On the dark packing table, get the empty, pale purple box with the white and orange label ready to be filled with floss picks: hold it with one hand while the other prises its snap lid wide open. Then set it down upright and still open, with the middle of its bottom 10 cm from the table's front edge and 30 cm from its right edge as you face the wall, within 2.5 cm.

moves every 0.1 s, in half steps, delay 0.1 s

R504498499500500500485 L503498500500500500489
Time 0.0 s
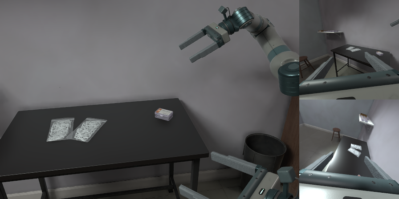C527 R535579509414550489481489598128e644570579 L526615373430514571569486571128e629665302

R503500500499502499500
R500504503496504499500 L503500503
R497514508493510496500 L503504508500502500500
R494524514487516493500 L503508517
R493534521482524490500 L504512527499504501500
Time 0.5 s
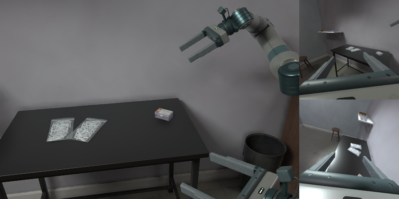C527 R534581510415551491484492598113e644570579 L526616374431514571570486571117e629665302

R491542525477530486500 L506514534499506501500
R489548528475534486500 L507518541499506501500
R487552530473534484500 L507522550499508501500
R486552531473534484500 L507528558499508501500
R487552532472536483500 L508530562497510503500
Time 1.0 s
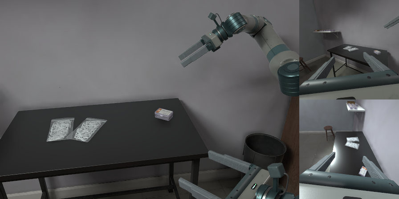C527 R531591516419559499506510599113e641569579 L526620382434514574573488568117e628668305

R489550534472536483500e469502500 L508532565497510503500
R490550532472536483500e469504500 L507532566497510503500
R489550531475536483500e467504501 L507532566499510501500
R489550531475534483500e469504500 L508532568499512501500
R489550531475534483500 L508532568499512501500
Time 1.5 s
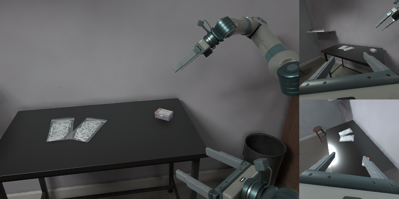C527 R528602523428569506534527590113e635569579 L527627396439515578577490562117e626672313

R489550531473536484500 L508532568497512503500
R490550530473536484500 L508532568497510503500
R490548530473536484500 L508532568497510503500
R490548530473536481500 L508532568499510501500
R490548530473536481500 L508532568499510501500
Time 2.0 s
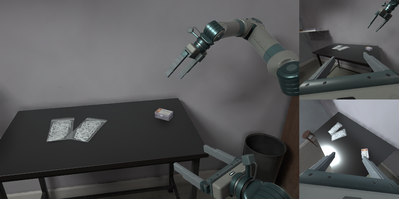C527 R525613530439579508559538571113e630570579 L528635411445515582582493556117e624675320

R489548528473534484500 L508532568499510501500
R489548528473534484500 L507532566497510503500
R489548528473534484500 L508532568497510503500
R490548527475536483500 L508532565497510503500
R489548525475536483500 L508532568499510501500
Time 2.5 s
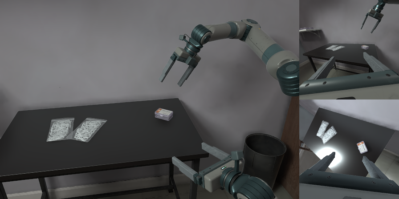C527 R522624536452588505580541545113e626571579 L529642426451516586587495550117e622677328

R490550524475536483500 L510532567499510501500
R490548524473536484500 L508532568499512501500
R490548524473536484500e476524501 L510532567496512501500
R489548523473536484500e475522500 L508532568496510501500
R489548523475534483500 L507534566497510503500
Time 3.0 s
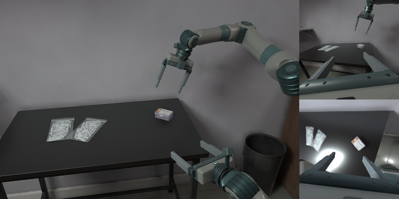C527 R519635541464593498592536513113e621574579 L531649441459517589590496543117e620679336

R490548521475534483500 L507532566497510503500
R490548518475536483500 L508532565499510501500
R490550518473536484500 L508530565499510501500
R490550518473536484500 L508530562499510501500
R490550516473536484500 L508528557497508503500
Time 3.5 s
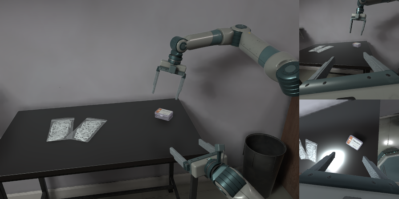C527 R517647546475596487596523482113e616577579 L532657455465518592593498536117e617680345

R491550514475536483500 L507526550497508503500
R491550511476534484500 L507520544499506501500e493500538
R490552510476534484500 L505516537499506501500
R491554508480528489500 L506514531
R493558507486520491500 L506510525499504501500
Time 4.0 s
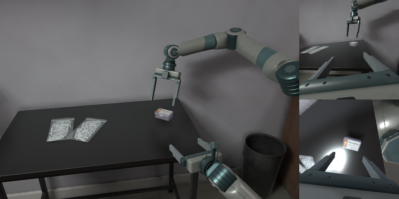C527 R514658549482595474589505455113e611581578 L533662465470518594595500531117e616680352

R494552503492512494500 L504508518
R497538500496506499500 L503504511
R500522497 L503500506500502500500
hold
R501502499
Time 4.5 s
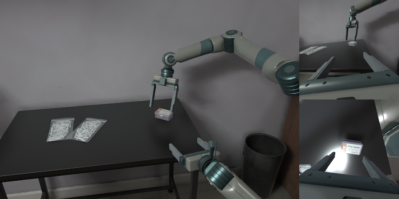C527 R513668549482594470586500449113e607584578 L533664469471519594596500529117e615680355

L501498499
hold
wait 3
R504494499 L504496499
R506494497
L504496499
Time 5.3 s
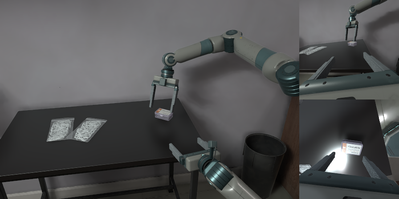C527 R513668549482594470586500449113e607584578 L533664469472519594596500529117e615679355

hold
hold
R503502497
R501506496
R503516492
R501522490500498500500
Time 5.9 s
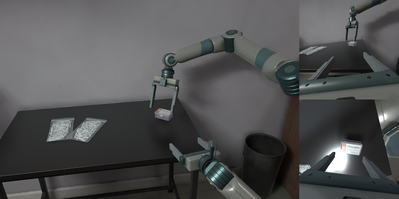C527 R513668549482594470586500449113e607584578 L533664469472519594596500529117e615679355

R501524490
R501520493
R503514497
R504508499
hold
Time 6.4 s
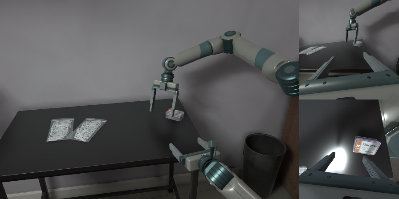C527 R513673547483594470586500450113e606585577 L533664469472519594596500529117e615679355

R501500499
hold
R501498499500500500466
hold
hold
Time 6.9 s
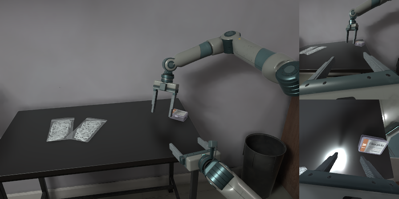C527 R513674547483594470586500450079e606585577 L533664469472519594596500529117e615679355

hold
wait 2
R504488499500500500534
R510480499
R527472496500502500500
R547470493
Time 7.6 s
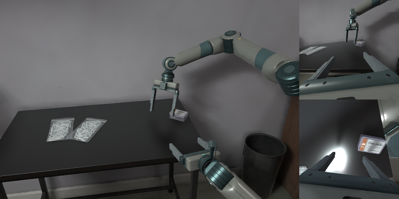C527 R514672547483594470586500450113e606585577 L533664469472519594596500529117e615679355

R562476492
R572486493500502500500
R571498492
R565508492500502500500e544478504
R552516493
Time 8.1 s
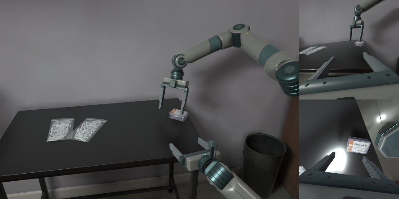C527 R527669546482594471586500448113e617577579 L533663469472519594596500529117e615679355

R540520495
R525518497
R513514496
hold
hold
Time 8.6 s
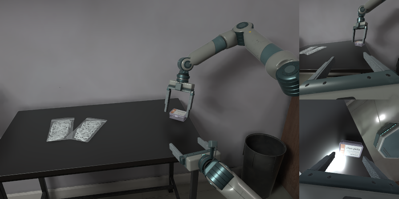C527 R533673545482594471585500448113e622575579 L533664469472519594596500529117e615679355

hold
R503498500500500500466
hold
hold
hold
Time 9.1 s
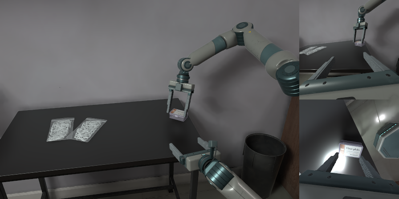C527 R533674545482594471585500448086e621575579 L533664469472519594596500529117e615679355

hold
R501498499500500500493
R501498499500500500504
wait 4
R501488499
R501478493
R501460482500498500500
R500450463500494500500
R500448438500482500500
R499456414500472500500
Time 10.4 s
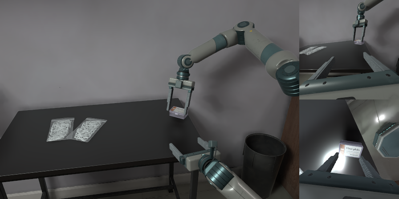C527 R533668541483594470586500450086e622574579 L533663469472519594596500529117e615679355

R498468395500462500500
R498478387500460500500
R498486384500458500500
R498492384500458500500
R498494384500458500500
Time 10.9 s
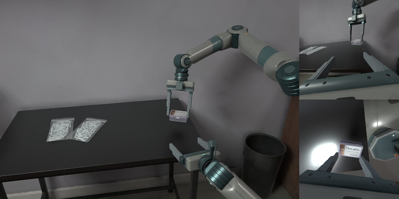C527 R532662519492594468597500475086e613578578 L533664469472519594596500529117e615679355

R498496384500458500500
R498496384499458501500 L500498503
R498496384499458501500 L499500510
R499494388499460501500 L494502523
R498494395500462500500 L490506535
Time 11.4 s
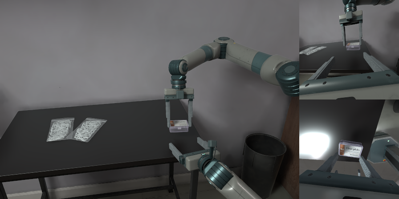C527 R531662495502594466600500506086e595591574 L533664470472519594596500529117e615679356

R499492411499468499500 L487508544
R499492428500474500500 L487508547
R500492449500482500500 L489508542
R502492465499488501500 L493506535
R503494480500492500500 L496504524
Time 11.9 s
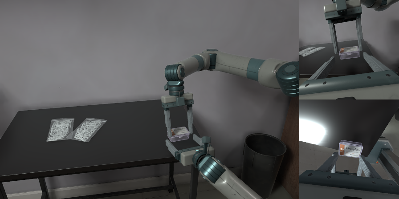C527 R530661479509594468596500527086e579604565 L530666479472519594596500529117e612678363

L499500516
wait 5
R503498500
hold
hold
R503498500 L503498500500498500462
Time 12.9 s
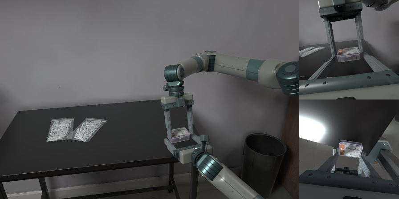C527 R530661477510594468596500529086e577605564 L529666481472519594596500529117e611677366

hold
hold
hold
R501496499
R500490500 L501498499500500500492
R500480503
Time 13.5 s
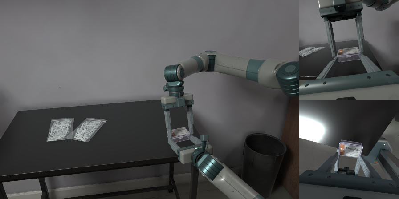C527 R530661477510594468596499529086e577605564 L529666482471519594596500530086e612677366

R500466506
R499454513
R496444524499500501500
R491448537 L503504497
R488458548497502500500
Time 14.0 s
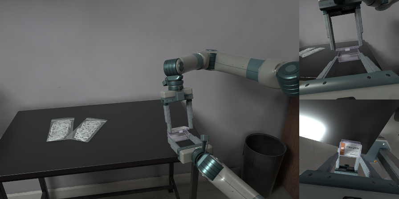C527 R530654480511594466596500529087e578604565 L529666482471518594596500530086e612677366

R484470555497502500500
R484482561497502500500
R483496562497500500500
R484508561497500500500
R486520559497500500500
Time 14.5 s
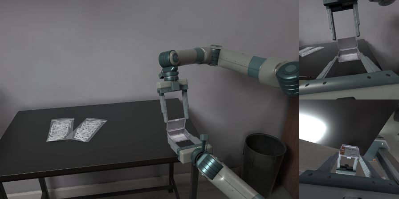C527 R526649491512592462596500529086e584599568 L529667482471520594596500529086e611677366

R488532554497500500500
R490544547499500499500
R493554535499500499500
R496556524499500499500
R500554511
